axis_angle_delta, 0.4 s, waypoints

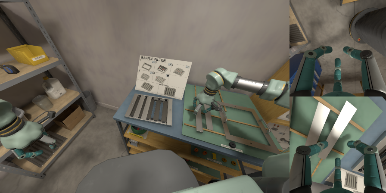R 426 -425 949, 0 0 -100, 48 87 0, 58, tips 0 -37 147, 32 19 146, -32 19 146. L 331 361 1005, 1 0 -100, -17 -99 0, 34, tips 0 25 147, 22 -12 146, -21 -13 147. Base. Camera 105 -16 1432, 72 -13 -68, -18 -98 0

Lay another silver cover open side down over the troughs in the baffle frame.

right position: -0.6 -1.4 -1.7; rotation: -0.84 0.32 -0.44 0.4; gripper: 5.8; thumb: 0.0 -0.1 0.0; index: 0.0 0.0 0.0; middle: 0.0 0.0 0.0
left position: 0.1 0.0 0.0; gripper: 3.4; thumb: 0.0 0.0 0.0; index: 0.0 0.0 0.1; middle: 0.0 0.0 0.0
base: 0.0 0.0 0.0
